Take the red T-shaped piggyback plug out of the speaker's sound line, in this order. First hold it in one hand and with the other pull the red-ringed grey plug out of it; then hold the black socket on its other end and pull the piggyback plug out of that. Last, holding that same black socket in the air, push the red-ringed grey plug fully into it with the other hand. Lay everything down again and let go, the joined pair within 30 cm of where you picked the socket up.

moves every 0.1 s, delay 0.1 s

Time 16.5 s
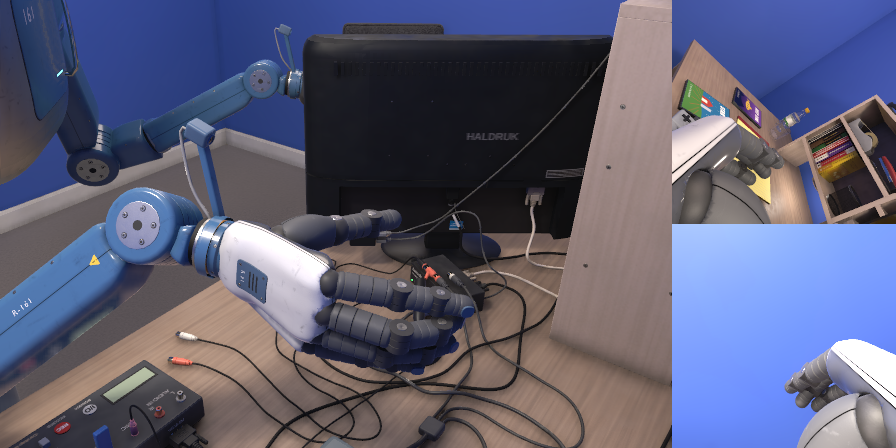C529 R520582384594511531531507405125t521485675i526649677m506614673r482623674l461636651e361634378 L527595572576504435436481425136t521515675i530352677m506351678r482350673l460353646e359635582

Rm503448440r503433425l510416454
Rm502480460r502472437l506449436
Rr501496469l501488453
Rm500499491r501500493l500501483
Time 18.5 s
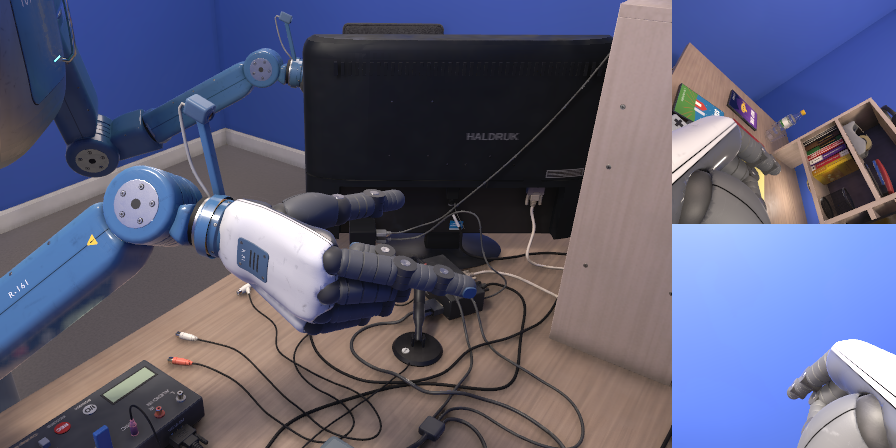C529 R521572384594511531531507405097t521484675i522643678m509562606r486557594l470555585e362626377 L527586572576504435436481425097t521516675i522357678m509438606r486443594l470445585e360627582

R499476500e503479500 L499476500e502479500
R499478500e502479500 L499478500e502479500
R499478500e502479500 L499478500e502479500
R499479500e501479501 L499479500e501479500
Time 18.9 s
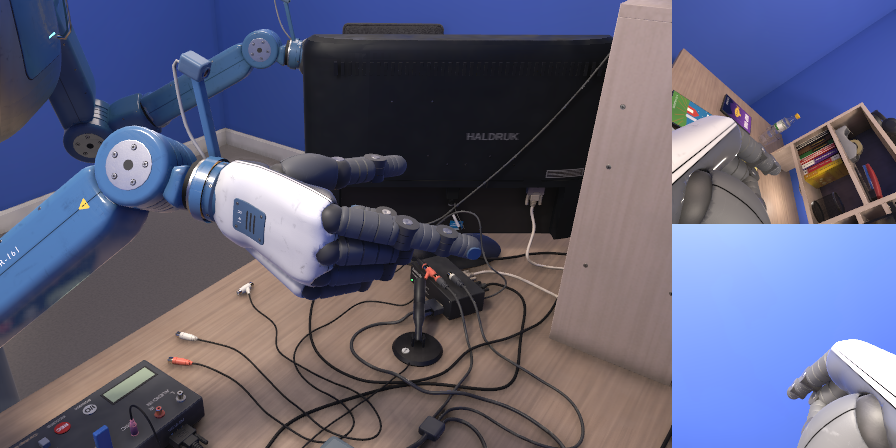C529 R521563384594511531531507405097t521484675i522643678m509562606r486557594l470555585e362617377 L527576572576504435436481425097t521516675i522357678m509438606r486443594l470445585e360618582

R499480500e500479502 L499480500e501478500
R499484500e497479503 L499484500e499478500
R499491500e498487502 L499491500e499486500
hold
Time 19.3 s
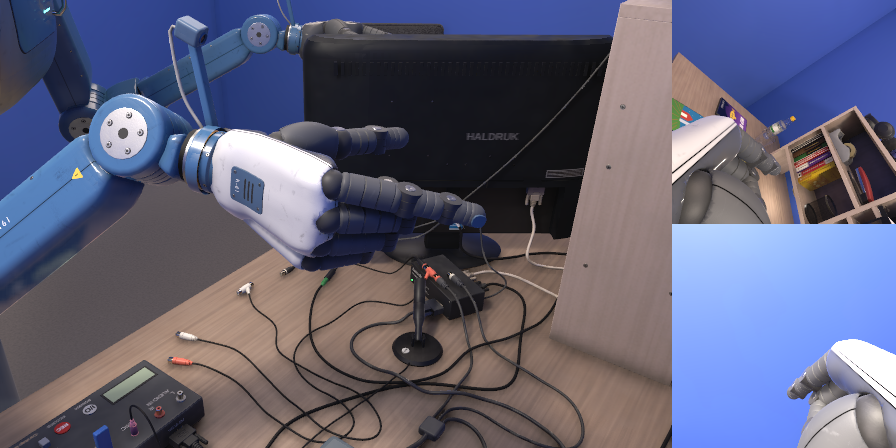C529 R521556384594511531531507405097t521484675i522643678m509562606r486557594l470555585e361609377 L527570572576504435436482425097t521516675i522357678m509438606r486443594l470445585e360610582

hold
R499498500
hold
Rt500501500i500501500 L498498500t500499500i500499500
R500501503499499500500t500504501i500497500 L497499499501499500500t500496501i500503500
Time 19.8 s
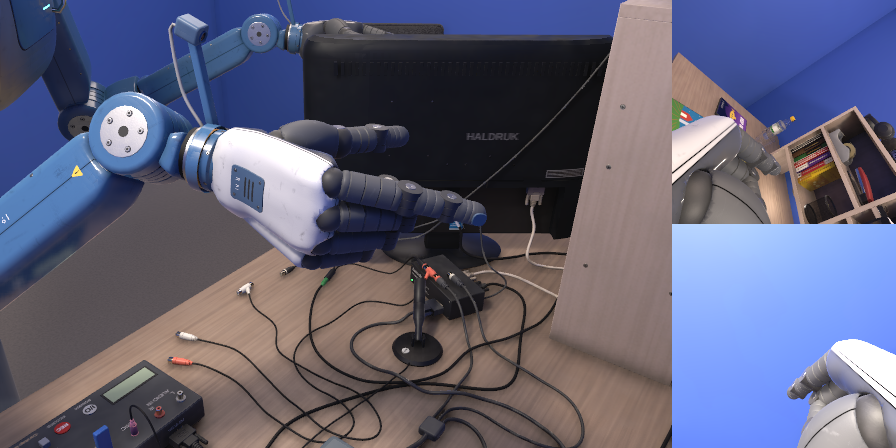C529 R521557384594511531531507405097t521484675i522643678m509562606r486557594l470555585e361609377 L527570572576504435436481425097t521516675i522357678m509438606r486443594l470445585e360610582

R502505507499498501500t500507501i500494500 L496501497503498499500t500493501i500506500
R505512514497496503500t500509501i500491500 L494505494505496499500t500491501i500509500
R509518522495494505500t500510501i500491500e508497489 L491509491508494499500t500490501i500509500
R511523529494492507500t500510500i500490500e511495485 L488512488510493499500t500490500i500510500
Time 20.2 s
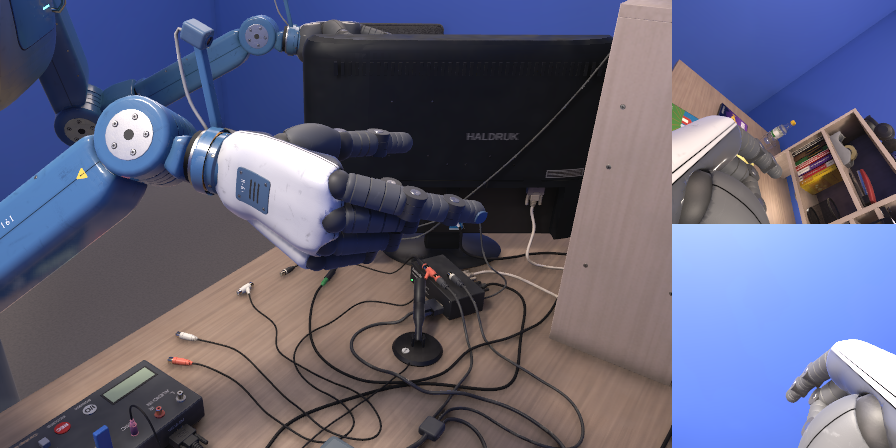C529 R523561389593515535535504406083t522494677i522634678m509562606r486557594l470555585e362609375 L526572571578507438439486422083t522506677i522366678m509438606r486443594l470445585e357612574

R513526532493491508500t500510500i500490500e514495484 L486514486512492499500t500490500i500510500e485508464
R513527533492490507500t499511500i499490500e515494483 L483515485513492500500t500489500i500510500e480506470
R512527534492490507500t499511500i499490500e517494482 L480515485514493500500t499490500i499510500e477504473
R511526535492489507500t500511500i500490499e519493482 L478515485515493500500t499489500i499510500e475502478
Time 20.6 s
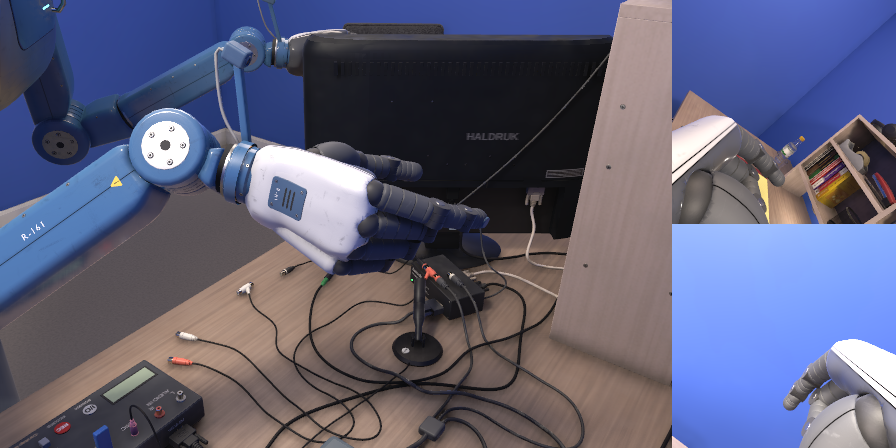C529 R528573402586528544546499411063t521507677i521621678m509562606r486557594l470555585e368607370 L520579566585517450449501414063t522493677i522379678m509438606r486443594l470445585e349615561

R511526536491489507500t500510500i500490493e521493482 L476516485515493501500t500490500i500510500e473500485
R511526536490488506500t501509497i501490486e523492483 L474516484515494502500t500490500i500511500e471498490
R510525536490488506500t500509492i501491483e525492484 L474515484516495502500t500490500i500511500e471496493
R510524536490488506500t501510483i502491486e526491484 L473515484517496502500t500490500i500511500e470495496
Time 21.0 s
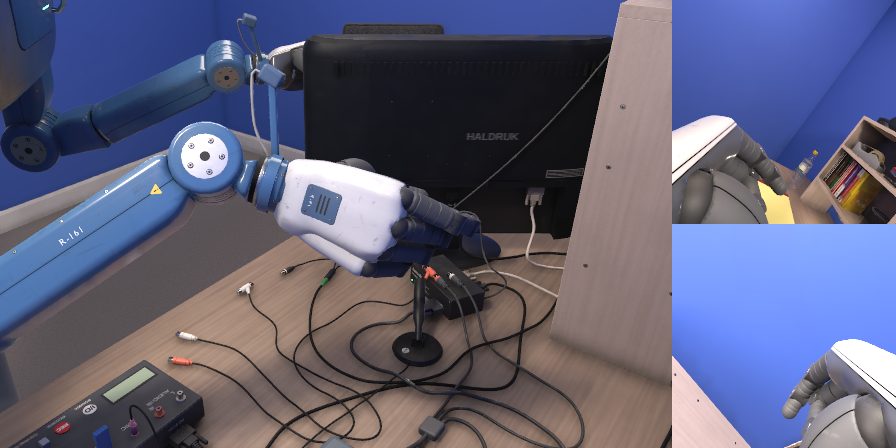C529 R533585418575541551559492420041t522521675i522606667m509562606r486557594l470555585e376605365 L510586561588530464457520412043t521480677i521392678m509438606r486443594l470445585e337614555

R509523535490488505500t501507485i502491493e528491485 L471516483517497502500t500490500i500511500e469494499
R509523533490488505500t500503492i502491498e528491487 L469516482517497503500t500490500i500511500e469492503
R508521532490488504500t501503494i501495500e528491489 L468515481517498503500t500490500i500511500e470491508
R508519531489488503500t501506495i500495500e529491490 L468515479517499503500t500489500i500506500e472490513
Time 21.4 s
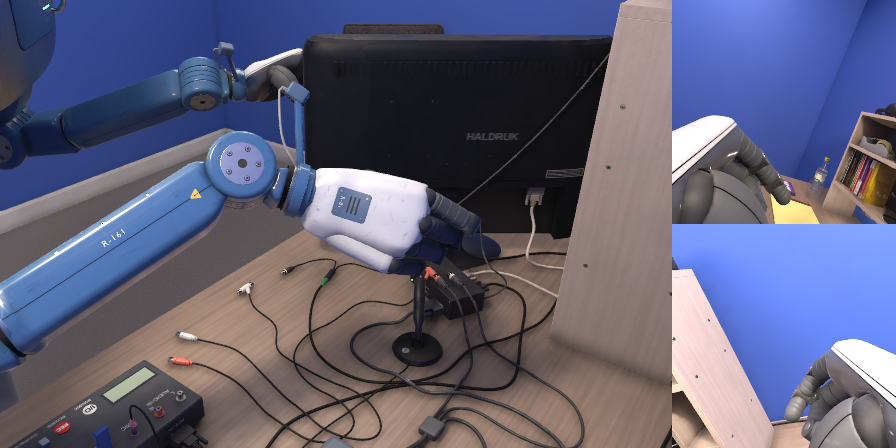C529 R536597433563554556572486432027t523530659i525594657m509562606r486557594l470555585e387602360 L498593554589541478461540417023t521467677i522406679m509439606r486443594l470445585e323611554

R508519531489488503500t501509496i500496500e530491491 L468515478517500504500t500489500i500505500e474489518
R508518530489488503500t501510499e530490493 L469514477517500504500t501494498i501509498m500500499r499499499l501500499e475489511
R508517528490488502500t501505500e529490494 L469514476517501503500t500500499i500502500m500499500r499500500l501500500e476489508
R507516526490488501500t501502500e528490495 L469515473517502503500t500499500e478489509
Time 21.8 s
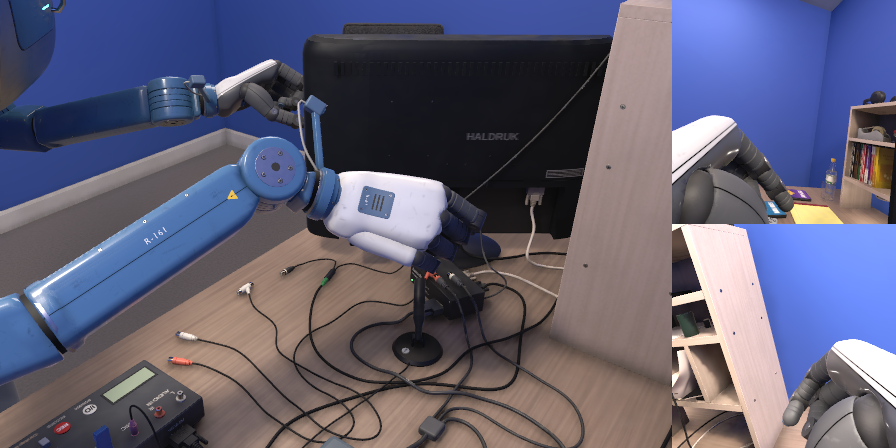C529 R539606446552565556583479448014t524540655i525591657m509562606r486557594l470555585e399598358 L485599546586550492460558429007t522455676i523416678m509438605r486443593l470444584e312607557

R506514524490489501500t500501500e528490496 L470514470517503503500t500494499i500504498m500500499r500500499l500500499e481490512
R506513523490489501500t499500500 L472514468517503502500t500501501i500499500m500501500r500499500l501500500e484491507
R507512523490489501500t500501499i501496499m500500499r500500499l500500499 L475515466516504502500t500500501l501500500
R507512522490489500500t500501500i500499500m500501500r500501500 L478515462515506501500m500500501r500500501l500500501
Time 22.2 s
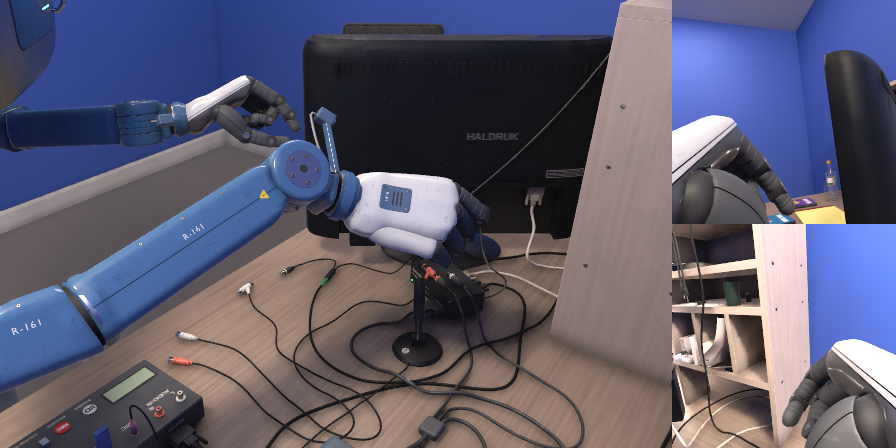C529 R542614455542574553590474465013t524542655i525590657m509562606r486557594l470555585e410595358 L473605534584554503456572447006t521455676i522415678m509438605r486443593l470444584e304603559

R507511521490488500500i500499500r500501500 L482515459514507500500t500499500
R506510520490488500500t500502500i499501500m500500501r500500501 L488517456513507499500
R506509518491489499500l501500500 L494516455512508499500
R505509518491490499500t500501500 L501515455511508498500
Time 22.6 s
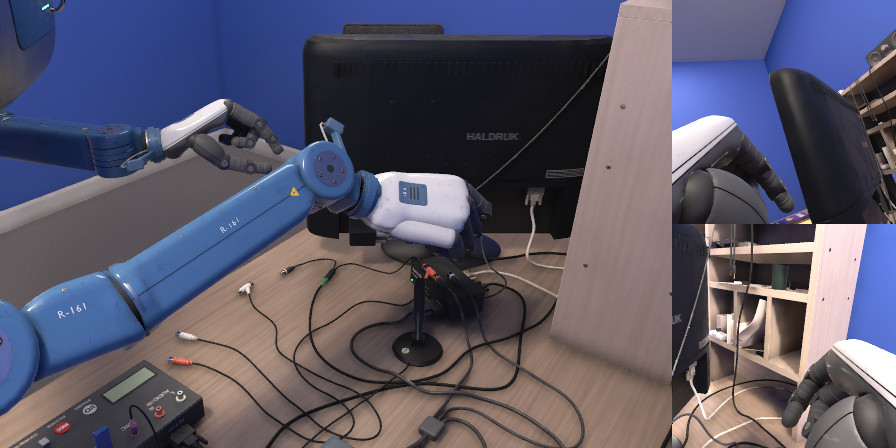C529 R544620464534581547594470484011t524543654i525589657m509562606r486557594l470555584e420590358 L467611516585553508452581467007t521455677i522413678m509438606r486443594l469444585e303603557

R505508517491490499500 L508514456510508497500
R505507517491489499500 L516513458509508497500
R504507516491489499500 L522512460507509496500e540516503
R504507515492489499500 L526509464506508496500e550517511
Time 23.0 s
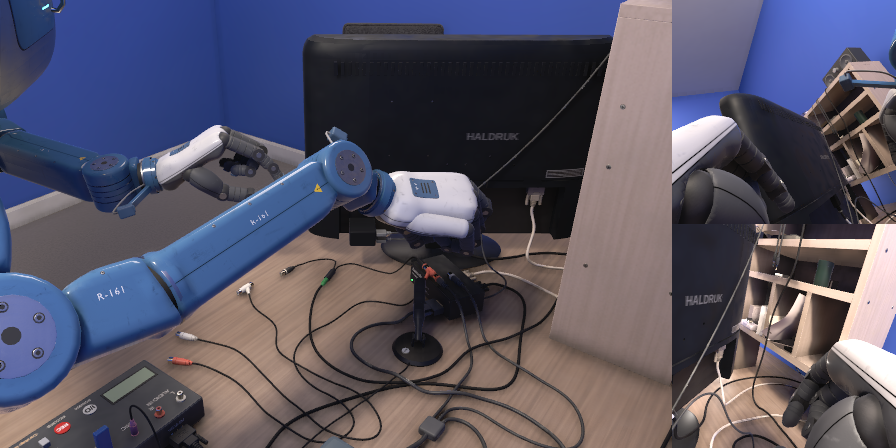C529 R546625471529587541594467502011t524544655i525590657m509562606r486557594l470556584e429586360 L473617498587548508453587484007t521455677i522413678m509438606r486443594l469444585e316608555

R503507514492490499500 L529506469506507496500e550515508
R502505513493490499500 L530503473505507497500
R501503512494491499500 L528502476504506497500
R501502508495494499500e515490501 L521501483502505498500
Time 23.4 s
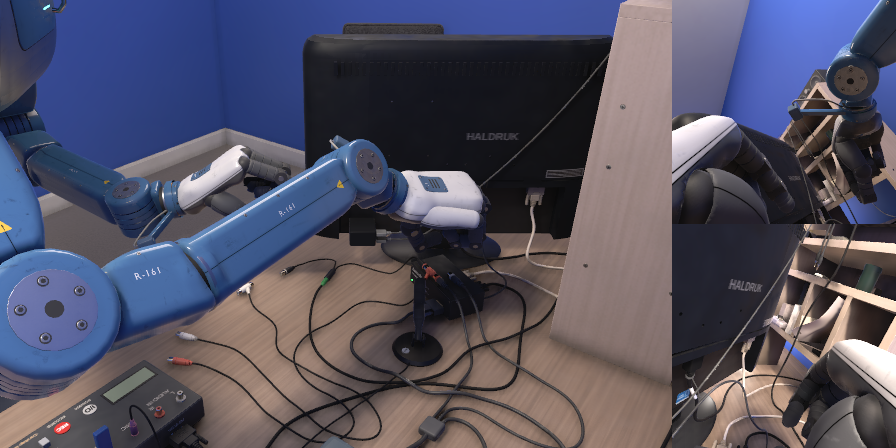C529 R548628476525591534592467520011t524544655i525590657m509562606r486557594l470556584e437582360 L485619485591542504458591496007t521455677i522413678m509438606r486443594l469444585e334614555

R500501505497496499500 L514500489501503499500
R499500503 L506499495
R499498502500499500500 L501499498500501500500
hold
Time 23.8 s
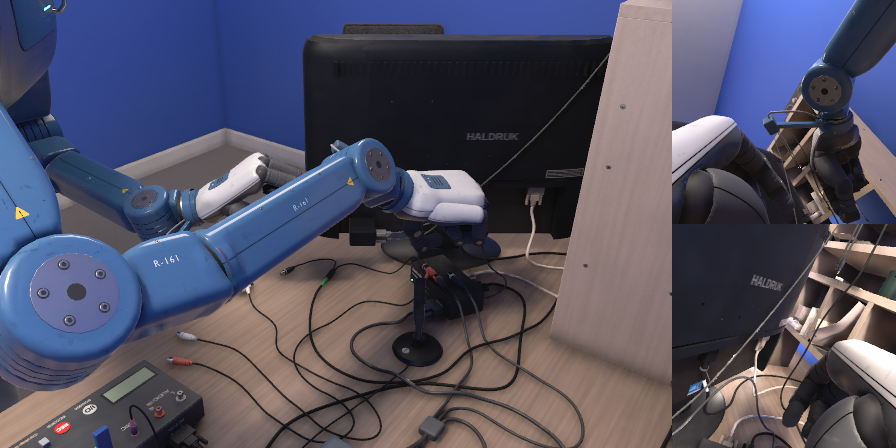C529 R548630477524592532591467526011t524544655i525590657m509562606r486557594l470556584e439580361 L491619480591541502459591499007t521455677i522413678m509438606r486443594l469444585e338615554

hold
hold
hold
R498498501
L498498502
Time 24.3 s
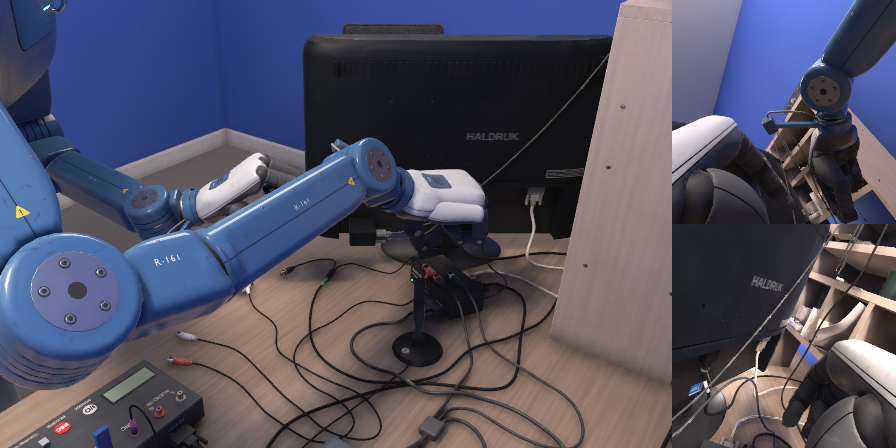C529 R548629478524592532591467526011t524544655i525590657m509562606r486557594l470556584e439580360 L491619480591541502459591499007t521455677i522413678m509438606r486443594l469444585e338615555

R498498501
hold
hold
R498501503499500501500
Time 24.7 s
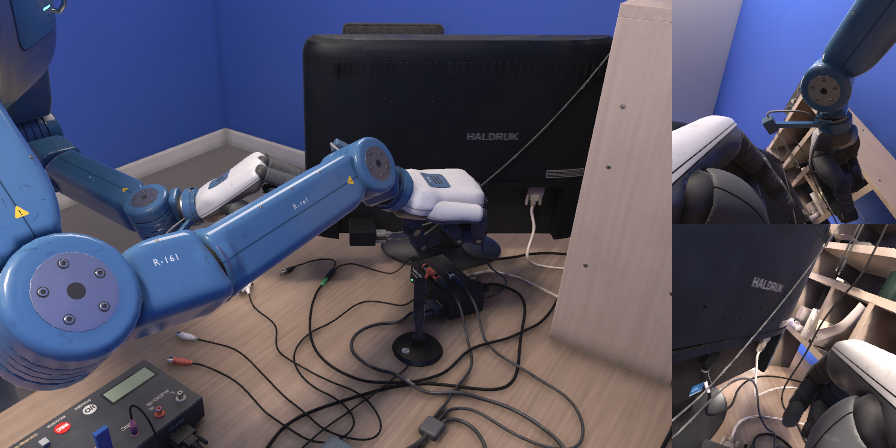C529 R548629478524592532591467526011t524544655i525590657m509562606r486557594l470556584e439580360 L491619481591541502459591499007t521455677i522413678m509438606r486443594l469444585e338615555

R497505505498500502500
R495511508498500504500
R493517509497500507500
R492521512496500509500
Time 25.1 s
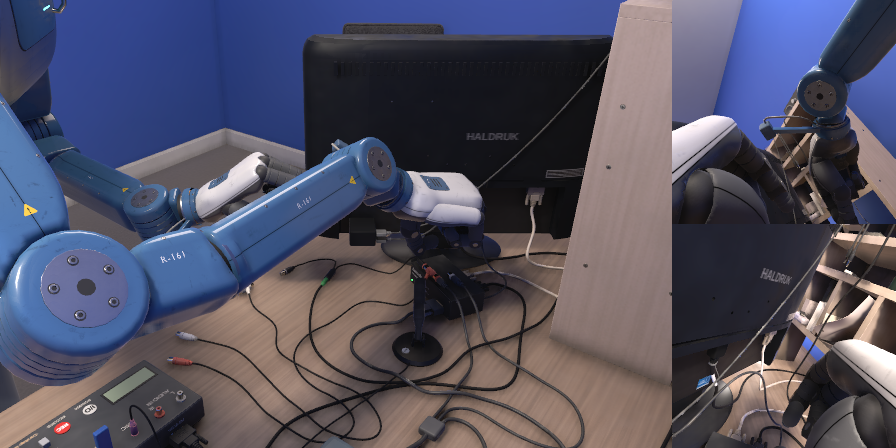C529 R546634480518594530593474527011t524544655i525590657m509562606r486557594l470556584e441580363 L491619481591541502459591499007t521455677i522413678m509438606r486443594l469444585e338615555

R492522513496500509500
R491522512496500508500
R492521510496500507500
R494518508497500506500e509499513
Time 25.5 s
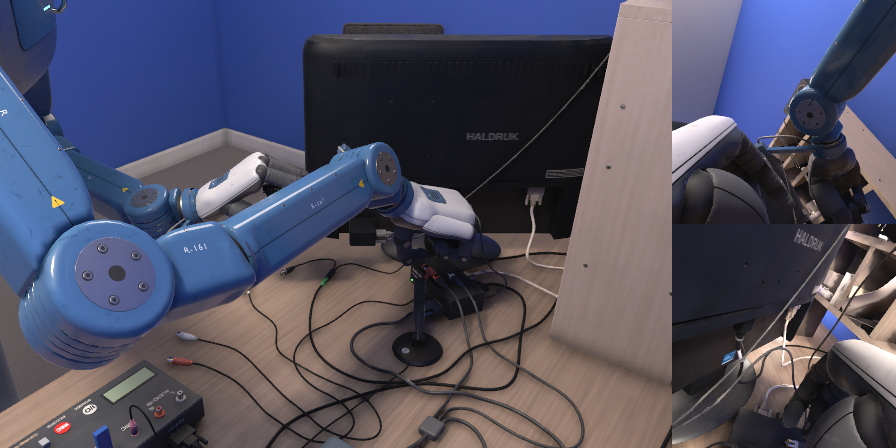C529 R542645484506597524595487528011t524544655i525590657m509562606r486557594l470556584e445581370 L491619481591541502459591499007t521455677i522413678m509438606r486443594l469444585e338615555

R496514506498500504500
R498511502
R498511501
R498510501
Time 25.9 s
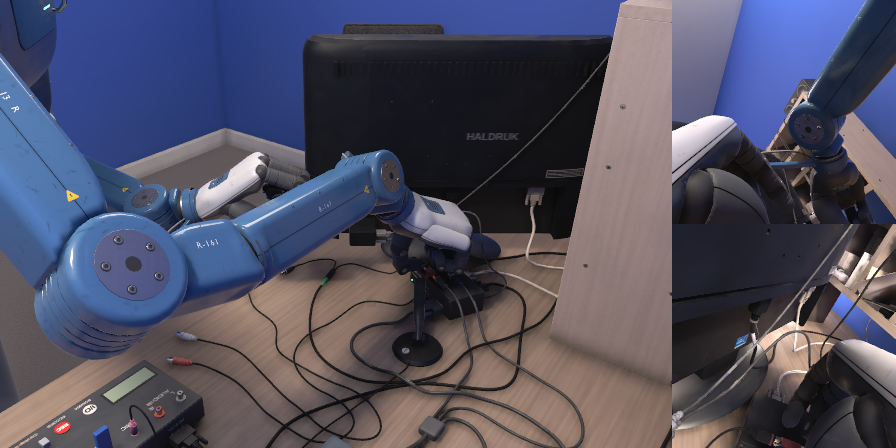C529 R541651485502597522596491528011t524544655i525590657m509562606r486557594l470556584e446582373 L491619481591541502459591499007t521455677i522413678m509438606r486443594l469444585e338615555

R499507501
R499504501
R499502500
R499502500
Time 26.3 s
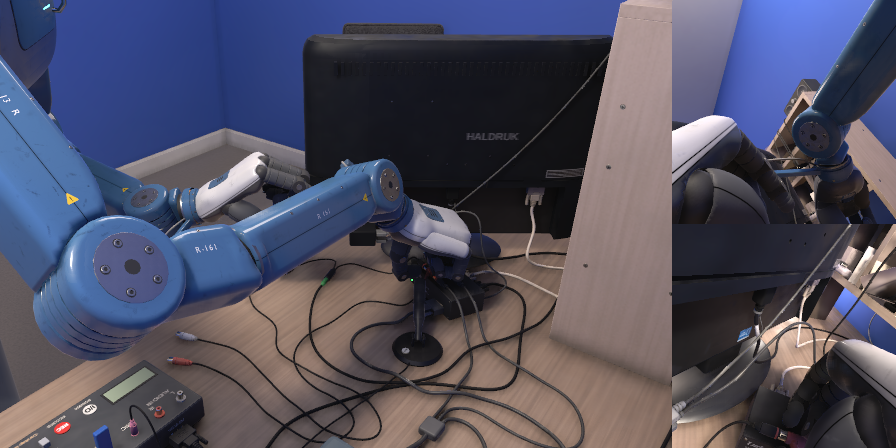C529 R541653486503597523596491528010t524544655i525589656m509562606r486557594l470556584e445583373 L491619481591541502459591499007t521455677i522413678m509438606r486443594l469444585e338615555

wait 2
Rt500501500i500500501
Rt500505500i500496501
hold
Rt500504500i500496501
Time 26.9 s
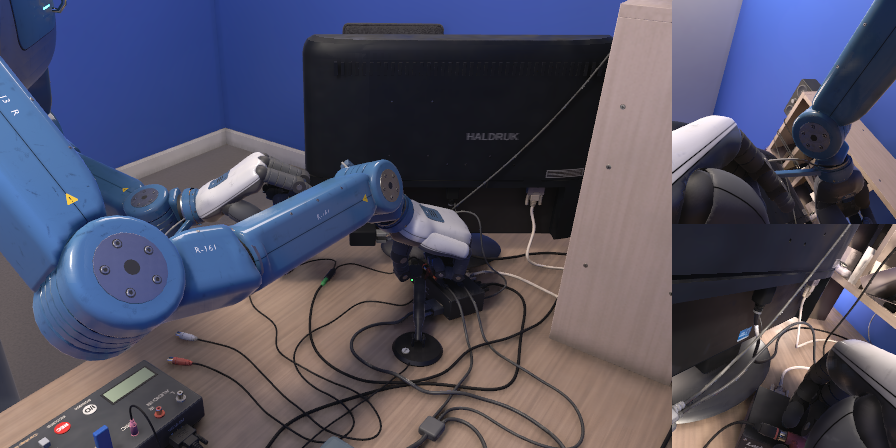C529 R542653486503597523596490528005t524547655i525587656m509561606r486557594l470556584e445583374 L491619481591541502459591499007t521455677i522413678m509438606r486443594l469444585e338615555

Rt500503500i500496501
Rt500498500i500496501
Ri500496501
Ri500495501
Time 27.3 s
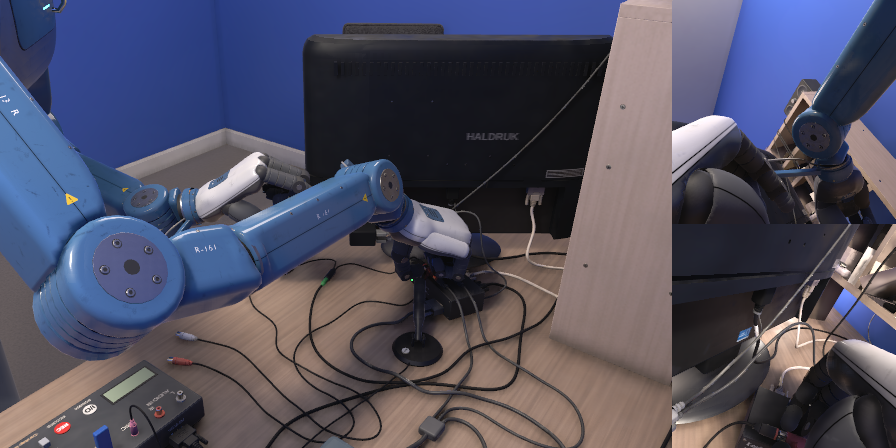C529 R542653486503597523596490528004t524547655i526583656m509561606r486557594l470556584e445583374 L491619481591541502459591499007t521455677i522413678m509438606r486443594l469444585e338615555

hold
Rt500499500i500495500
Ri500495500
hold
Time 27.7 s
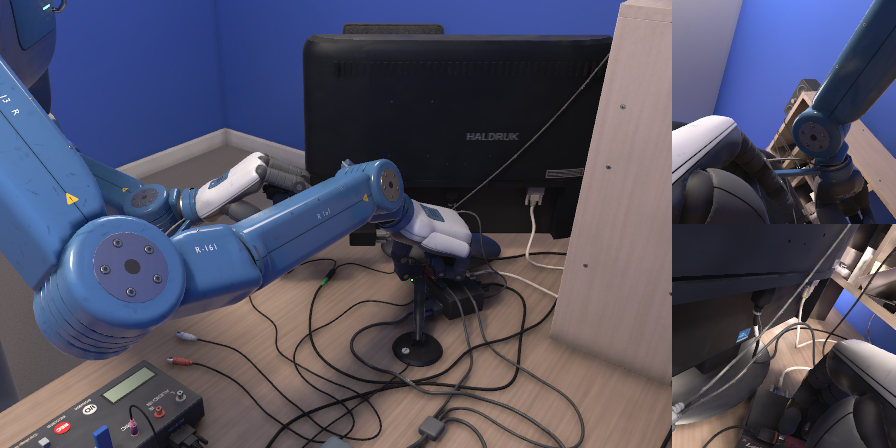C529 R542653486503597523596491528002t524546655i526577656m509561606r486557594l470556584e445583374 L491619481591541502459591499007t521455677i522413678m509438606r486443594l469444585e338615555

Rt500502500i500499501
Rt501510497i501495498m500500498r500500498l500500499
Rt502518493i502488493m500500495r500500496l500500496
Rt503521490i504483489r500500496l501500496
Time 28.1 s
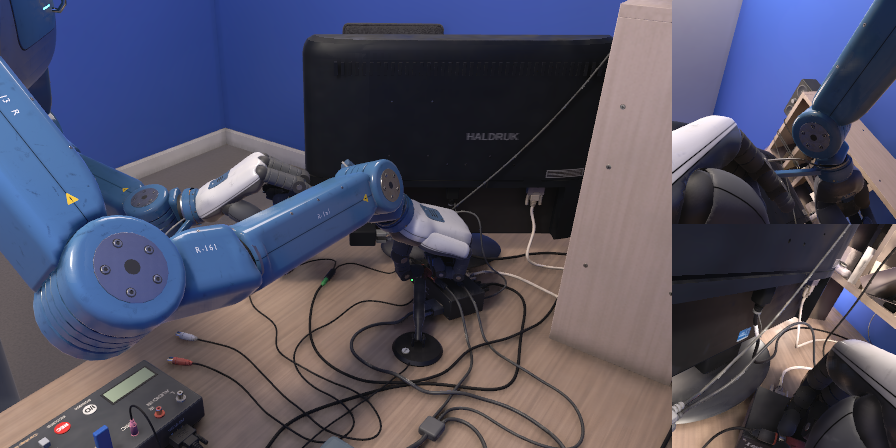C529 R541653486503597523596491528000t524549654i527575655m509561603r486557592l470556583e445583373 L491619481591541502459591499007t521455677i522413678m509438606r486443594l469444585e338615555

Rm500500495r500500496l501501496
R499502500t503520491i504483491m500500495r500500496l501501496
R500502500r500500496
Rm500500496r500501496l500501497
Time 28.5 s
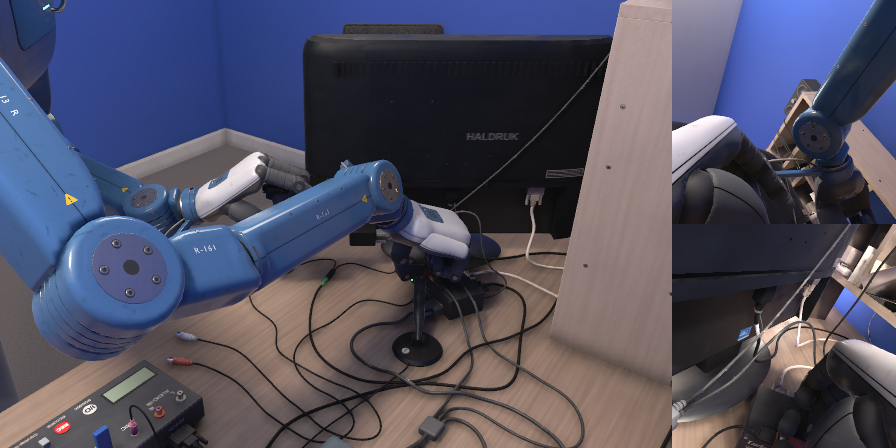C529 R541653486503597523596491528000t524550654i527575655m509562597r486557587l470557577e445583373 L490619481591541502459591499007t521455677i522413678m509438606r486443594l469444585e338615555

Rm500500496r500501496l500501497
hold
Rm500501496r500501496l500501497
hold
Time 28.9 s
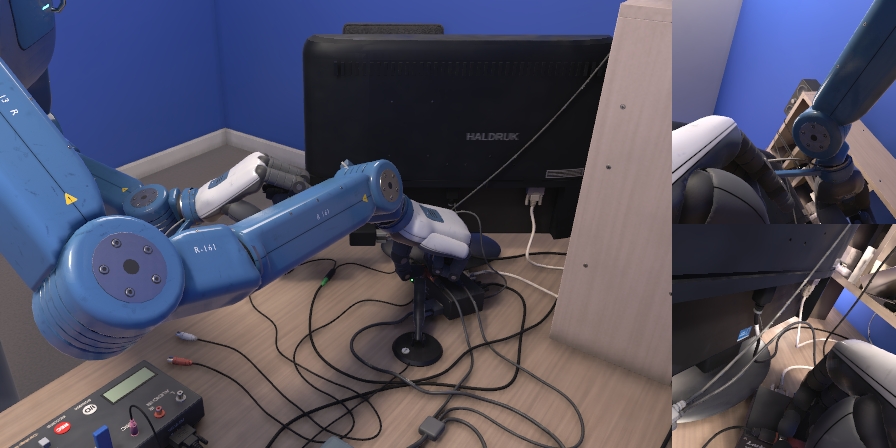C529 R541653486503597523596491528000t524550654i527574655m509562592r486558582l470558574e445583374 L491619481591541502459591499007t521455677i522413678m509438606r486443594l469444585e338615555

hold
R500501500t503520490m500501498r499502499l500501499
R499499500
R499494500
R499488500r500502499
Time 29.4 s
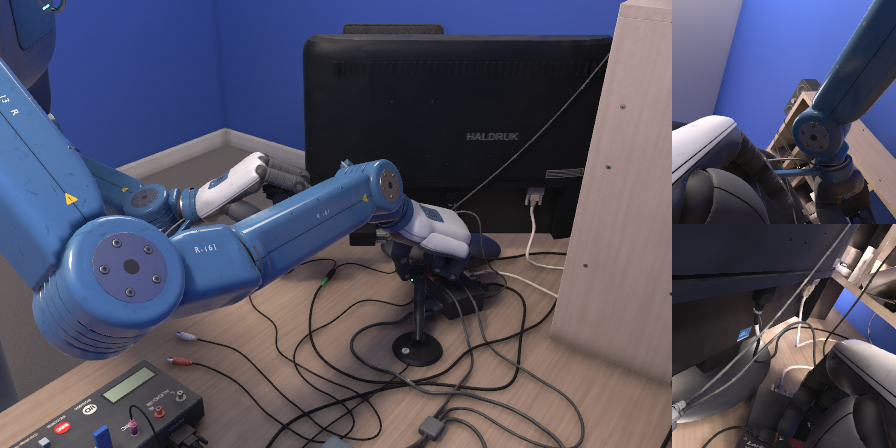C529 R541653486503597522596491528000t524550654i527574655m509564589r486560580l469559572e445582373 L491619481591541502459591499007t521455677i522413678m509438606r486443594l469444585e338615555

R497479501
R495472501
R493469501499500502500t502518491i504483488e508489494
R492469500499501503500e510488494
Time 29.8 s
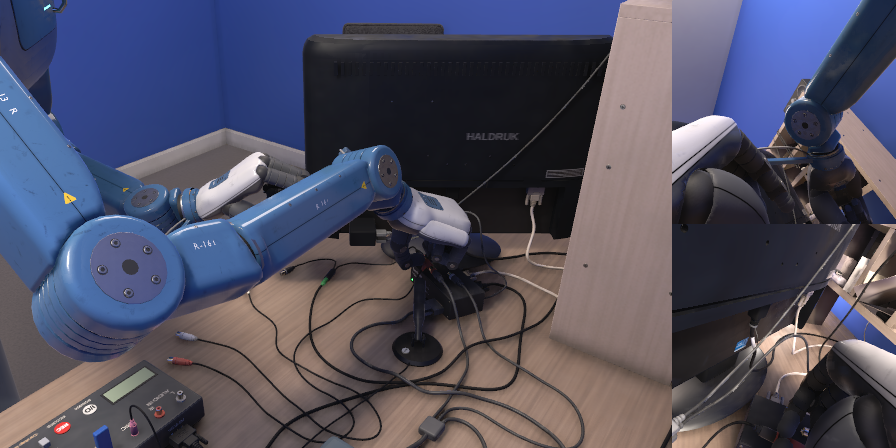C529 R540644485503597523596491528000t525551654i526575656m509564589r486561579l469559572e446580371 L491619481591541502459591499007t521455677i522413678m509438606r486443594l469444585e338615555

R490474499499503506500
R488479498498505509500
R488484497497507512500
R487489496496508514500
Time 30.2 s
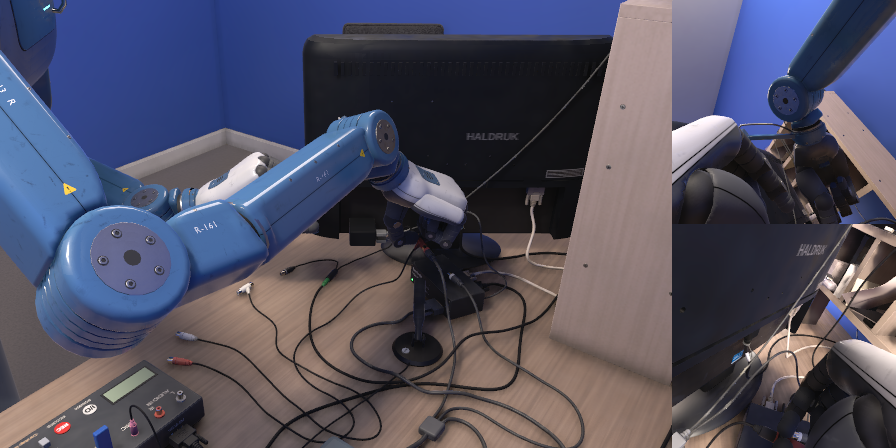C529 R536634484495598521598500522000t525551654i526575656m509564589r486561579l469559572e449577370 L491619481591541502459591499007t521455677i522413678m509438606r486443594l469444585e338615555

R486492496496508516500
R487492496496508516500
R487492495496508516500
R486493494496508516500
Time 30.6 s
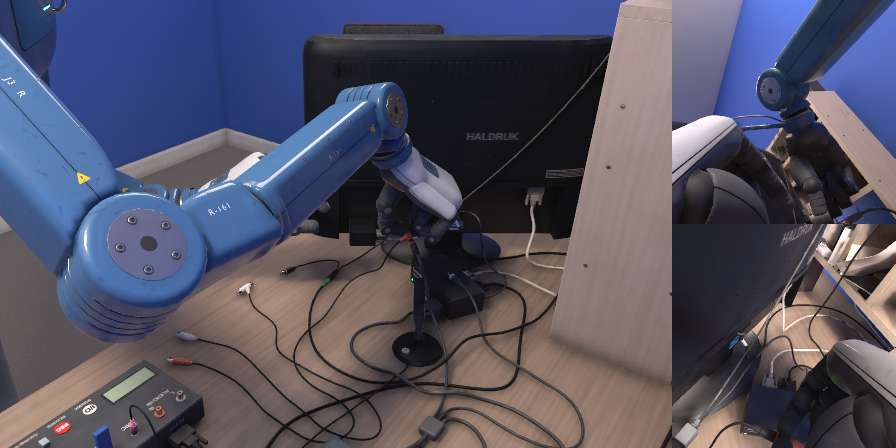C529 R530631482477596519597521509000t525551654i526575656m509564589r486561579l469559572e453575373 L491619481591541502459591499007t521455677i522413678m509438606r486443594l469444585e338615555

R486493495496509516500
R487493495496509516500e513493513
R488494495496507514500
R490495495496506512500t502517492i504482487
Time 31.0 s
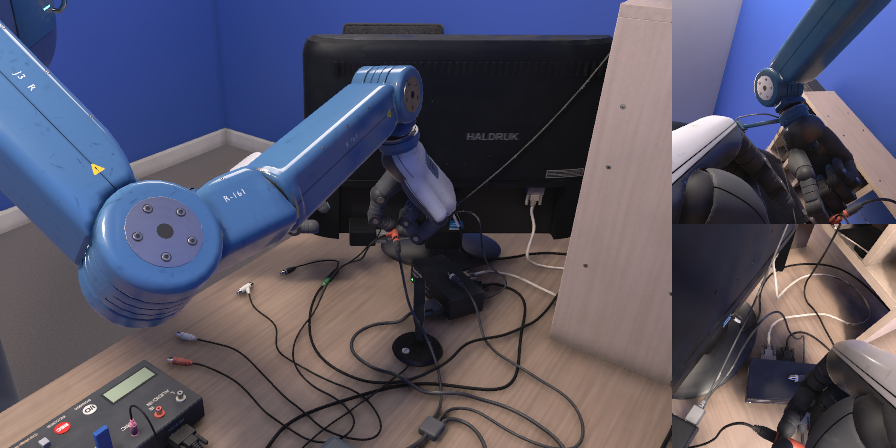C529 R523629479460590519591542495000t525551654i526575656m509564589r486561579l469559572e456573377 L491619481591541502459591499007t521455677i522413678m509438606r486443594l469444585e338615555

R492496497497504509500
R494496499498503506500
hold
R498499501499500502500
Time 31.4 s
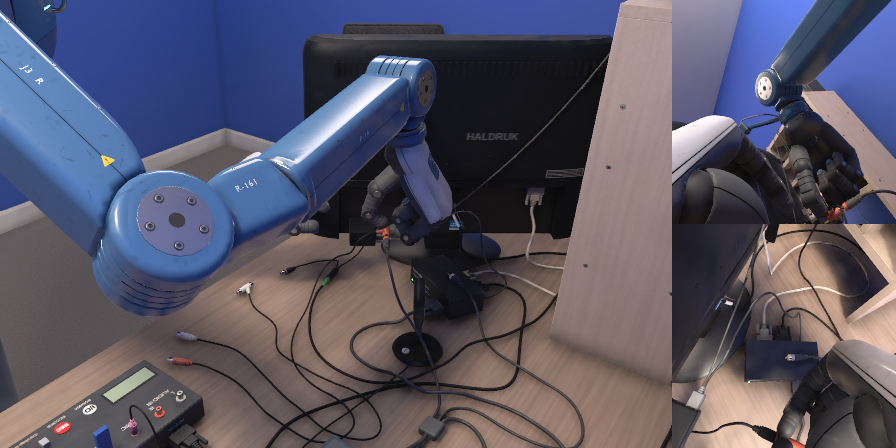C529 R520627478451585519585551488000t525551654i527575656m509564589r486561579l469559572e458573379 L491619481591541502459591499007t521455677i522413678m509438606r486443594l469444585e338615555

R499499500
hold
hold
hold
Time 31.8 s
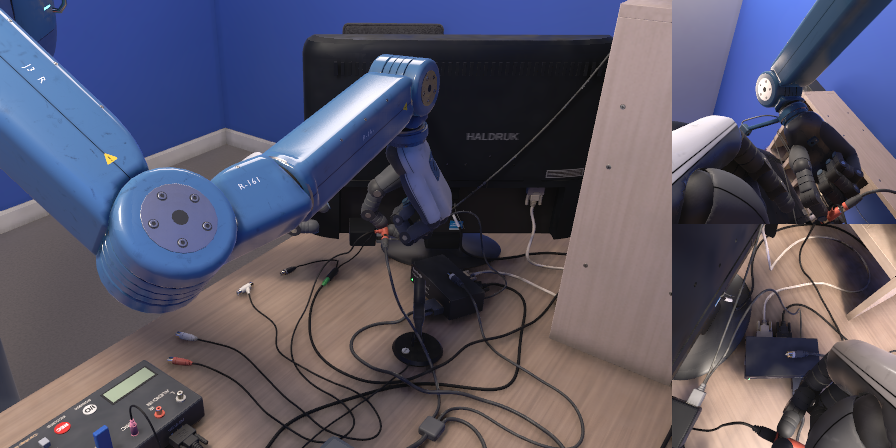C529 R520627478450585518585552489000t525551654i527575656m509564589r486561579l469559572e458573379 L491619481591541502459591499007t521455677i522413678m509438606r486443594l469444585e338615555

L500499497501499499500
L501500492501497497500
L504501485502493495500
L506502478503490494500
L508503472503487493500
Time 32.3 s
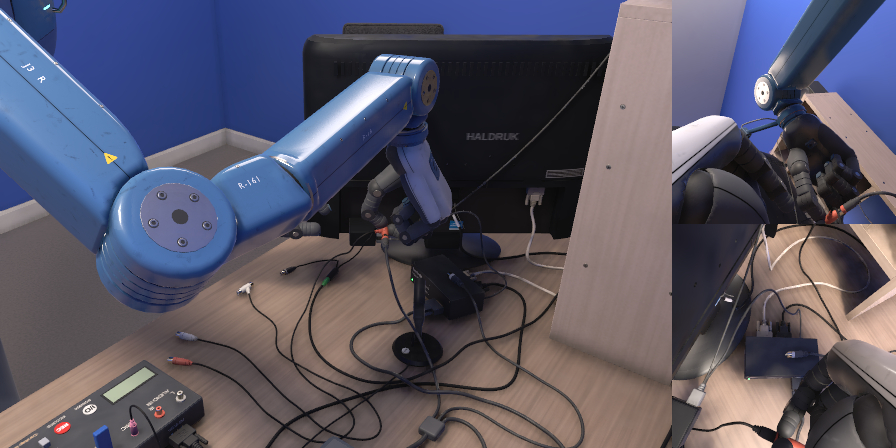C529 R520627478450585518585552489000t525551654i527575656m509564589r486561579l469559572e458573379 L492619477593536509464593499007t521455677i522413678m509438606r486443594l469444585e343616546

L511503470503486493500
L515503474503488494500e535500456
Rt502517493i504481486 L519504480503491495500e542498471
L524505490502494498500e548498489
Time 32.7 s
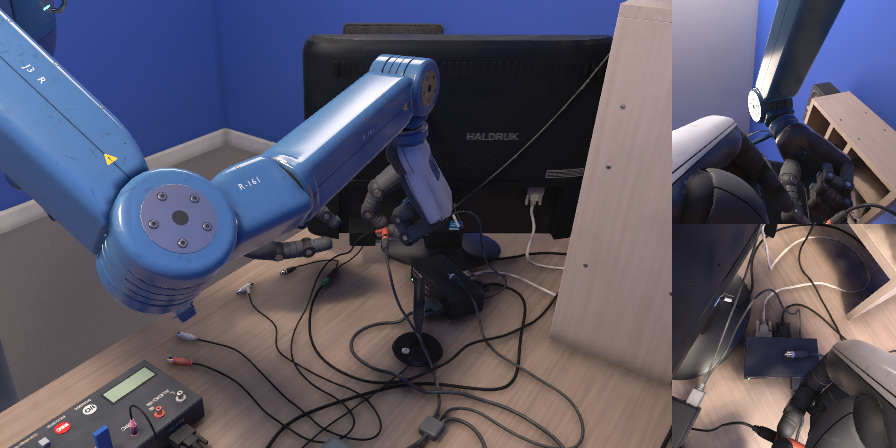C529 R520627478450585518585552489000t525551654i527575656m509564589r486561579l469559572e458573379 L497620466593525527475597497007t521455677i522413678m509438606r486443594l469444585e357616530

L529504497501497500500e550498501
L530503502500499501500e546497507
L528503504e540496508
L524502505e535495509
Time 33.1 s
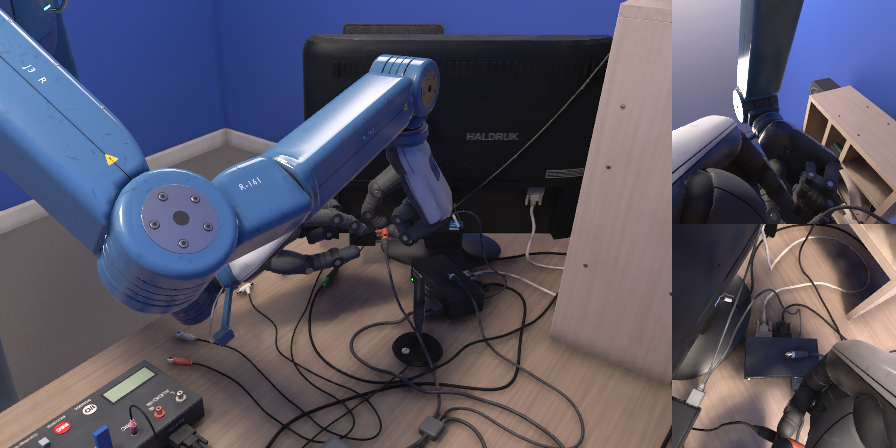C529 R520627478450585518585552489000t525552654i527575656m509564589r486561579l469559572e458573379 L509622465592522532477597498007t521455677i522413678m509438606r486443594l469444585e376615532

L520502505e531495509
L515501505e525495507
L511501505e519496505
L507500503
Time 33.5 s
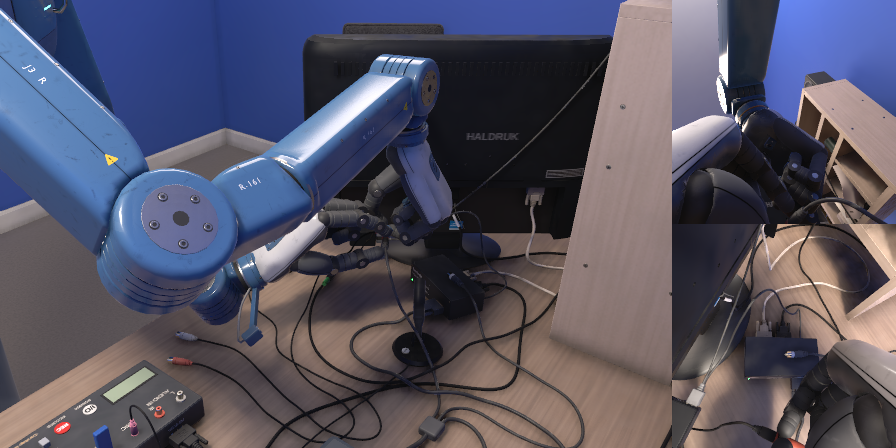C529 R520627478450585518585552489000t525552654i527575656m509564589r486561579l469559572e458573379 L518623467592523531477597498007t521455677i522413678m509438606r486443594l469444585e386613535

L504500502
L501499501500500500500
hold
hold
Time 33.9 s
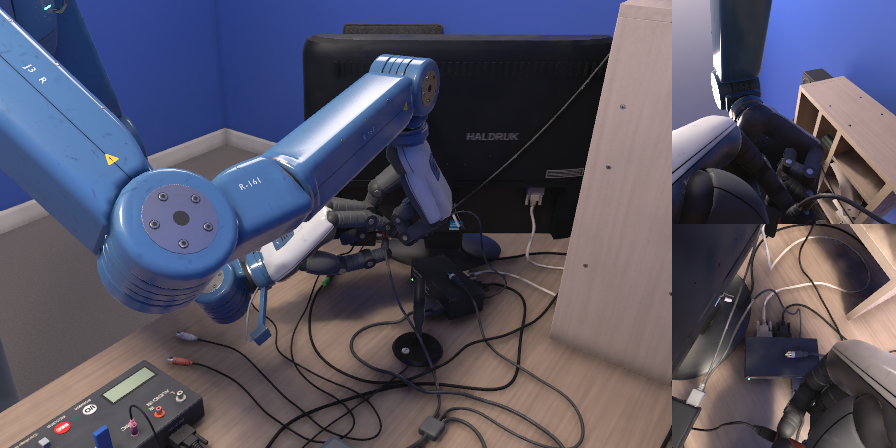C529 R520627478450585518585552489000t525552654i527575656m509564589r486561579l469559572e458573379 L520624467592523531476597498007t521455677i522413678m509438606r486443594l469444585e388613535

hold
Lt500498500i500502500
Lt500495500i500505500
Lt500495500i500505500
Lt500495500i501506500
Lt500495500i501506500
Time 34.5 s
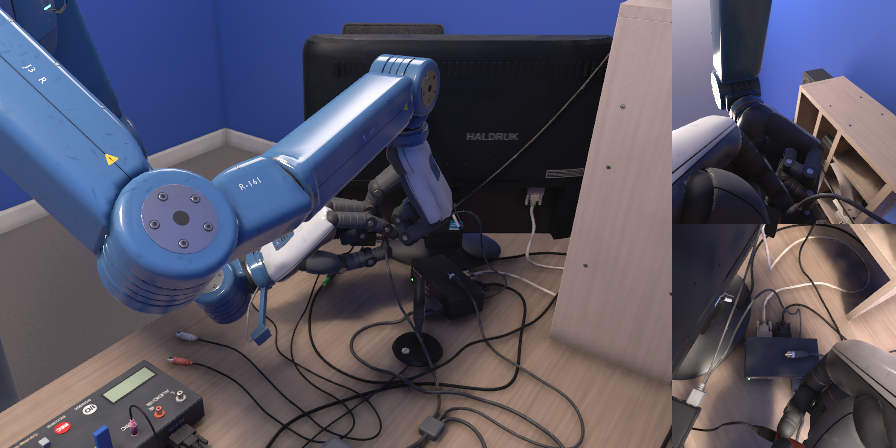C529 R520627478450585518585552489000t525552654i527575656m509564589r486561579l469559572e458573379 L520624467592523531476597498000t522450677i522418678m509438606r486443594l469444585e388613535

Lt500495500i501506500
Lt500499500i500503500
Rt501516493i504481485 Lt501488496i502513495m500500497r500500498l501500498
Lt502475490i504525489m500501495r500500496l501500496
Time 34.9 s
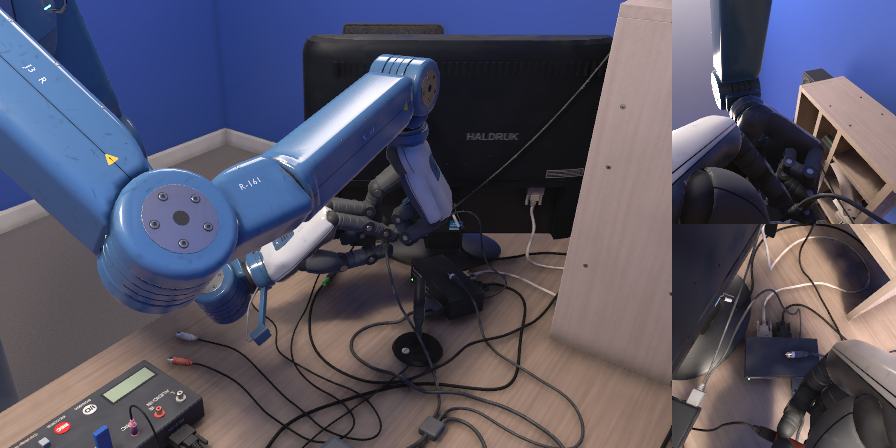C529 R520627478450585518585552489000t525552654i527575656m509564589r486561579l469559572e458573379 L519624467592523531476597498000t522448677i523422679m509438606r486443594l470444585e387613535

Lt504466485i506533484r500500496
Li506531485m500500495r500500496l501499496
Lt504467486i506531485m500500495r500500496l501499496
Lt504468486m500500496r500499496
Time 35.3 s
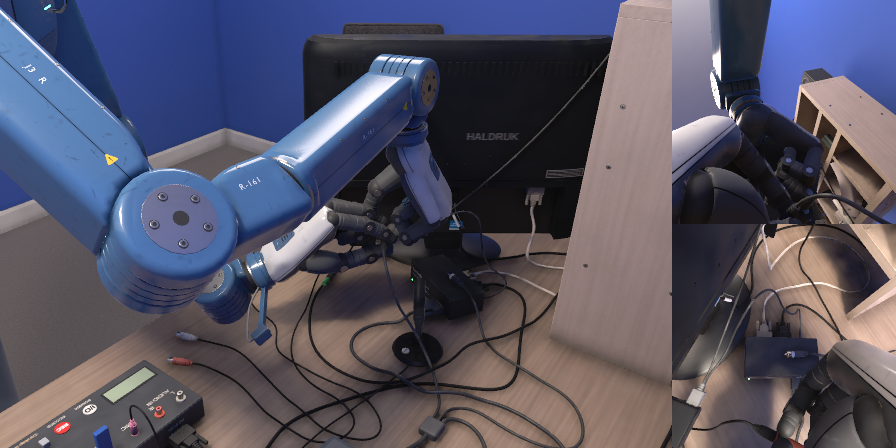C529 R520627478450585518585552488000t525551654i527575656m509564589r486561579l469559572e458573379 L520624467592523531476597498000t522444676i524425678m509439599r486443589l470444580e388613535

L498497501m500500496r500499496l500499497
Lm500500496r500499496l500499497
Lm500500496r500499496l500499497
Lm500500496r500499497l500499497
